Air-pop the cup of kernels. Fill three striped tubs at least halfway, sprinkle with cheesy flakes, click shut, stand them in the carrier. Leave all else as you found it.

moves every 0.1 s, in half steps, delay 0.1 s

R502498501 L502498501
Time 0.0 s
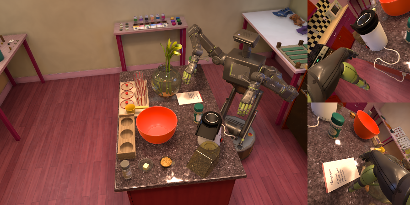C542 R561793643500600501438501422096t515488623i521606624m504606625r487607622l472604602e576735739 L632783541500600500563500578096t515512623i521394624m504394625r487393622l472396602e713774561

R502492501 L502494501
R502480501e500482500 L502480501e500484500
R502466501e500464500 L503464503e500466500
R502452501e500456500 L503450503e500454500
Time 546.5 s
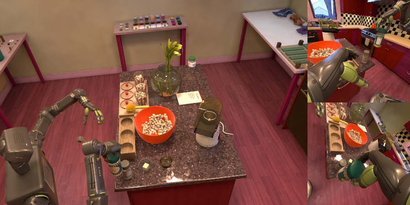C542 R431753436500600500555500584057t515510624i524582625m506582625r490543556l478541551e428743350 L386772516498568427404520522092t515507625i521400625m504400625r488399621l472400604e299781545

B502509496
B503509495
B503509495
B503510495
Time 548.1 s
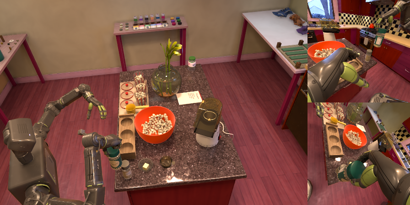C542 R431753445500600500559500581057t515510624i524582625m506582625r490543556l478541551e422743359 L389772527494568427406520526092t515507625i521400625m504400625r488399621l472400604e304781561

hold
B501502499
B501503499
B501504498
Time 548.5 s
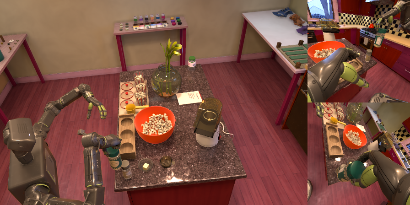C542 R430753445500600500559500581057t515510624i524582625m506582625r490543556l478541551e422743360 L389772527494568427406520527092t515507625i521400625m504400625r488399621l472400604e304781561

B501505497
B502507496
B502508496
B503508496
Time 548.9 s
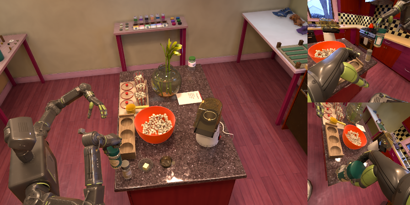C542 R430753447500600500560500580057t515510624i524582625m506582625r490543556l478541551e421743361 L390772529493568427406520527092t515507625i521400625m504400625r488399621l472400604e305781564

B503509496
B503510495
B502510495
B502510495
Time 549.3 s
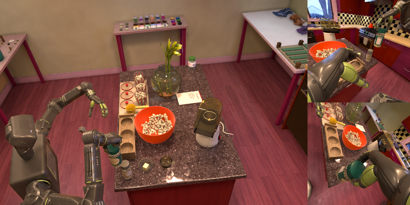C542 R430753449500600500561500579057t515510624i524582625m506582625r490543556l478541551e420743364 L391772532492568427406520529092t515507625i521400625m504400625r488399621l472400604e306781568

B503510495
B503509495
B503508496
B502508496
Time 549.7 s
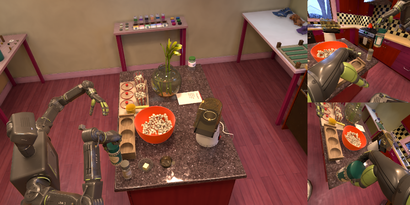C542 R430753452500600500562500579057t515510624i524582625m506582625r490543556l478541551e419743367 L392772536491568427407520530092t515507625i521400625m504400625r488399621l472400604e308781572

B502507496
B501506497
B501505498
B501504498
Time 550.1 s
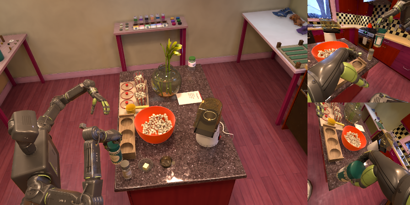C542 R430753454500600500563500578057t515510624i524582625m506582625r490543556l478541551e417743369 L393772538490568427407520531092t515507625i521400625m504400625r488399621l472400604e309781576

hold
hold
B500501500
B501503499
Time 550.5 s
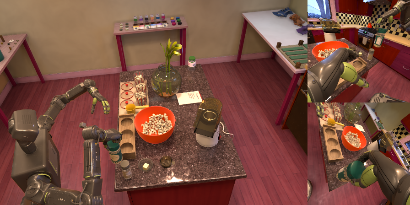C542 R430753455500600500563500578057t515510624i524582625m506582625r490543556l478541551e417743369 L393772539490568427407520531092t515507625i521400625m504400625r488399621l472400604e310781577

B501504498
B502505497
B502507497
B502508496
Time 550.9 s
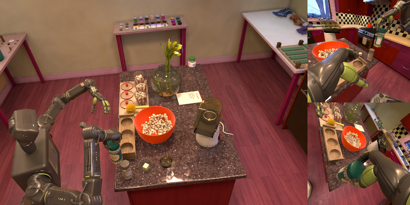C542 R430753456500600500563500577057t515510624i524582625m506582625r490543556l478541551e417743371 L393772540490568427407520532092t515507625i521400625m504400625r488399621l472400604e310781578

B502508495
B503509495
B503510495
B502510495
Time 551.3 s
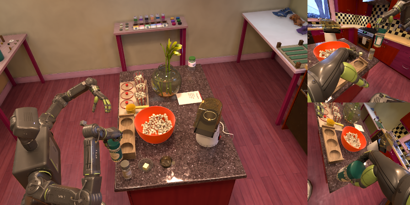C542 R430753458500600500564500576057t515510624i524582625m506582625r490543556l478541551e416743373 L394772543489568428408520533092t515507625i521400625m504400625r488399621l472400604e312781582

B502510495
B503509496
B503509496
B502508496
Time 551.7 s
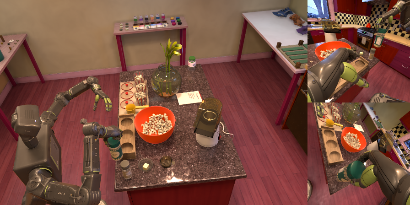C542 R430753461500600500566500575057t515510624i524582625m506582625r490543556l478541551e414743376 L395772546488568428408520534092t515507625i521400625m504400625r488399621l472400604e314781587

B502508496
B502506497
B501505497
B501504498
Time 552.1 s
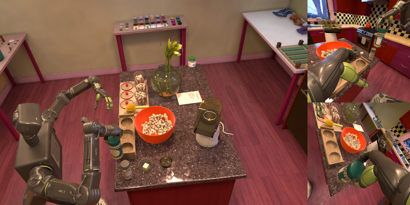C542 R430753463500600500566500575057t515510624i524582625m506582625r490543556l478541551e413743378 L397772549487568428409520536092t515507625i521400625m504400625r488399621l472400604e315781590

hold
hold
B500501499
B501502498
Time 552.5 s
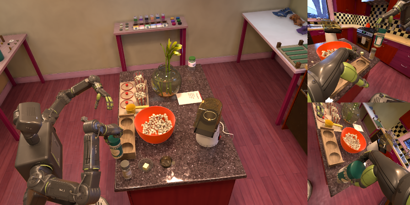C542 R430753464500600500567500575057t515510624i524582625m506582625r490543556l478541551e413743379 L397772550487568428409520536092t515507625i521400625m504400625r488399621l472400604e316781591

B501504498
B501505498
B502507497
B502508496
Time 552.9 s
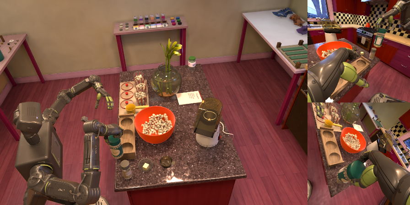C542 R430753464500600500567500574057t515510624i524582625m506582625r490543556l478541551e413743380 L397772550486568428409520536092t515507625i521400625m504400625r488399621l472400604e316781593

B502509495
B503509495
B503509495
B503510495
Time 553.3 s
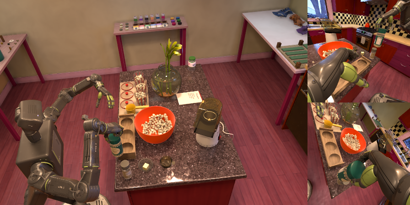C542 R430753467500600500568500573057t515510624i524582625m506582625r490543556l478541551e411743383 L399772553485568428410520538092t515507625i521400625m504400625r488399621l472400604e318781597

B503510495
B503510495
B502509496
B502508496
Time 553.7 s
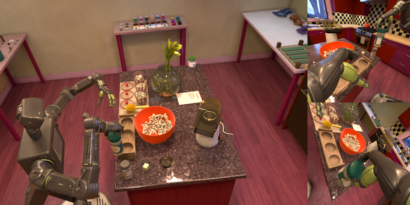C542 R430753470500600500569500572057t515510624i524582625m506582625r490543556l478541551e410743386 L400772556484568428410520539092t515507625i521400625m504400625r488399621l472400604e320781601

B502507496
B502506497
B501505498
B501504498
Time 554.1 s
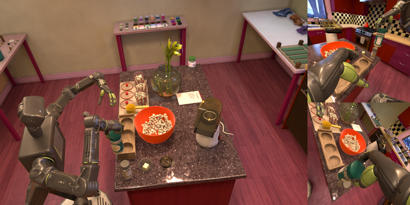C542 R430753472500600500570500571057t515510624i524582625m506582625r490543556l478541551e409743388 L401772559483568429411520540092t515507625i521400625m504400625r488399621l472400604e322781605

hold
B500501499
B500501500
B501502499
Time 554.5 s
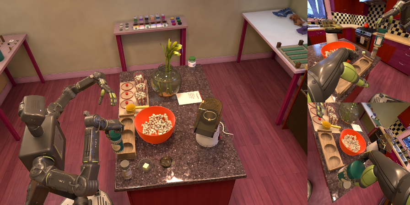C542 R430753473500600500570500571057t515510624i524582625m506582625r490543556l478541551e409743389 L402772560483568429411520540092t515507625i521400625m504400625r488399621l472400604e322781606

B501504498
B501506497
B502507497
B503507496
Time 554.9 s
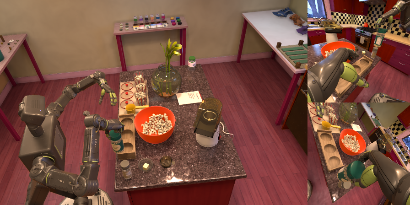C542 R430753473500600500571500571057t515510624i524582625m506582625r490543556l478541551e409743390 L402772560483568429411520541092t515507625i521400625m504400625r488399621l472400604e323781607

B503508496
B502509495
B502510495
B503510495
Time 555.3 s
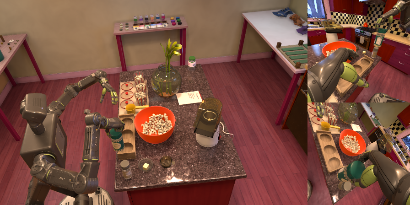C542 R431753476500600500572500570057t515510624i524582625m506582625r490543556l478541551e408743393 L404772563482568429411520542092t515507625i521400625m504400625r488399621l472400604e325781611

B503510495
B503510495
B502509495
B502508496
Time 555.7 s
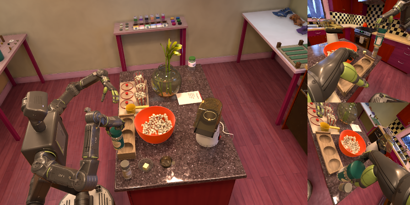C542 R431753479500600500573500569057t515510624i524582625m506582625r490543556l478541551e407743396 L405772567481568429412520543092t515507625i521400625m504400625r488399621l472400604e328781615

B502507496
B502506497
B501505498
B501504498
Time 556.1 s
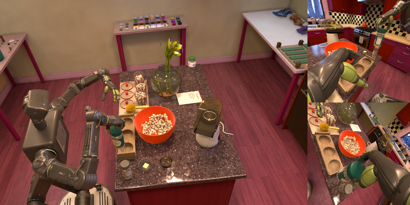C542 R431753480500600500573500568057t515510624i524582625m506582625r490543556l478541551e406743398 L406772569480568430413520544092t515507625i521400625m504400625r488399621l472400604e329781619

B501503498
hold
hold
B500502499
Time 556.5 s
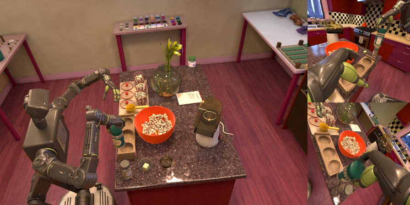C542 R431753481500600500574500567057t515510624i524582625m506582625r490543556l478541551e406743399 L407772570479568430413520545092t515507625i521400625m504400625r488399621l472400604e330781620

B501504498
B502506498
B502506497
B502508496
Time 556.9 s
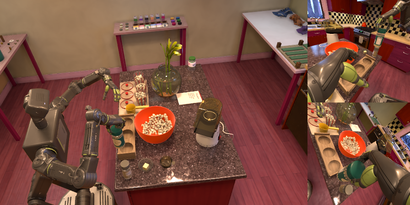C542 R431753482500600500574500567057t515510624i524582625m506582625r490543556l478541551e406743400 L407772571479568430413520545092t515507625i521400625m504400625r488399621l472400604e331781621

B502509495
B503509495
B503509495
B503510496
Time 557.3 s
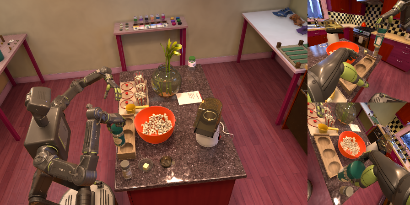C542 R431753485500600500575500566057t515510624i524582625m506582625r490543556l478541551e405743403 L409772574478568430414520546092t515507625i521400625m504400625r488399621l472400604e333781625

B502510495
B502509495
B503509495
B503509496
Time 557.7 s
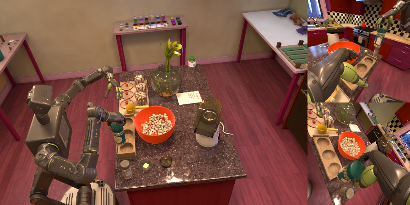C542 R432753487500600500576500565057t515510624i524582625m506582625r490543556l478541551e404743406 L411772577477568430414520548092t515507625i521400625m504400625r488399621l472400604e335781629

B502508496
B501506497
B501505498
B501503498
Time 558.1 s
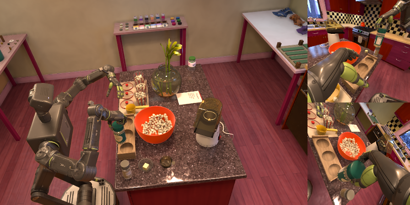C542 R432753490500600500577500564057t515510624i524582625m506582625r490543556l478541551e403743408 L412773579476568431415520549092t515507625i521400625m504400625r488399621l472400604e337781632

B501502499
hold
B500501499
B501502498
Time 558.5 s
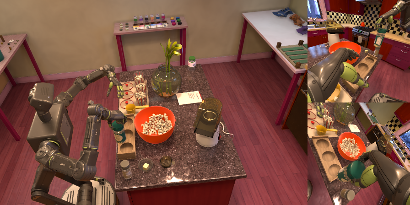C542 R432753490500600500577500564057t515510624i524582625m506582625r490543556l478541551e403743409 L412772580476568431415520549092t515507625i521400625m504400625r488399621l472400604e338781633

B501504498
B501506498
B502507497
B502508496
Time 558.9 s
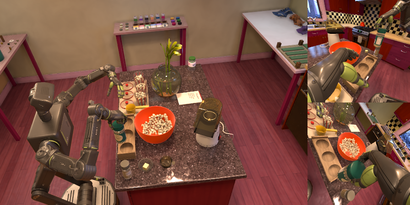C542 R432753491500600500577500563057t515510624i524582625m506582625r490543556l478541551e403743410 L413772580476568431415520549092t515507625i521400625m504400625r488399621l472400604e339781635

B502508496
B503509495
B503509495
B503510495
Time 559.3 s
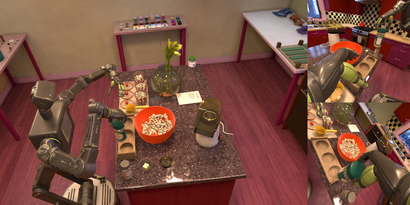C542 R433753493500600500578500562057t515510624i524582625m506582625r490543556l478541551e402743413 L414772583475568431416520550092t515507625i521400625m504400625r488399621l472400604e341781638

B503510495
B503510495
B502509495
B502508496
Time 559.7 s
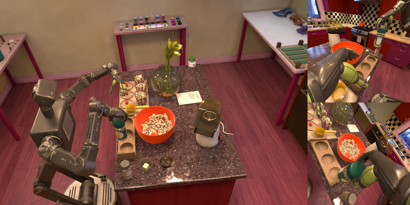C542 R434753496500600500579500561057t515510624i524582625m506582625r490543556l478541551e402743416 L417772586474568432417520552092t515507625i521400625m504400625r488399621l472400604e344781642

B502507496
B502507497
B501506497
B501504498
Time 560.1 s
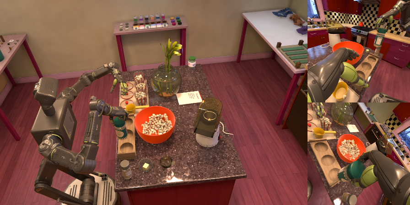C542 R434753498500600500580500560057t515510624i524582625m506582625r490543556l478541551e401743418 L418772588473568432417520553092t515507625i521400625m504400625r488399621l472400604e346781645

B501502499
hold
B500501500
B500502499
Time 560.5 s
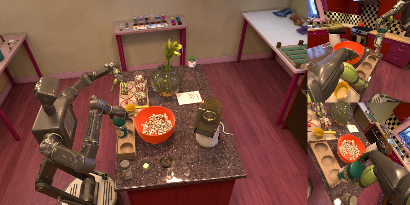C542 R434753499500600500580500560057t515510624i524582625m506582625r490543556l478541551e401743419 L419772590473568432418520553092t515507625i521400625m504400625r488399621l472400604e347781647

B501504498
B501505497
B502506497
B502507496
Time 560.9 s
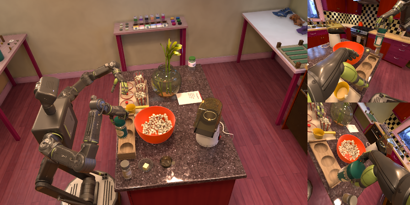C542 R434753499500600500580500560057t515510624i524582625m506582625r490543556l478541551e401743420 L419772590472568432418520553092t515507625i521400625m504400625r488399621l472400604e348781648

B502508496
B502509495
B503510495
B503510495
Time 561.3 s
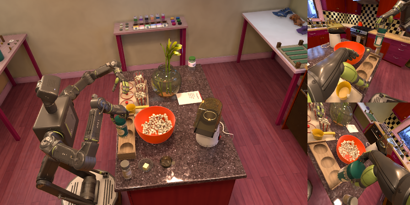C542 R435753502500600500581500559057t515510624i524582625m506582625r490543556l478541551e400743423 L421772592471568432419520554092t515507625i521400625m504400625r488399621l472400604e350781651

B503510495
B503510495
B503509496
B502508496
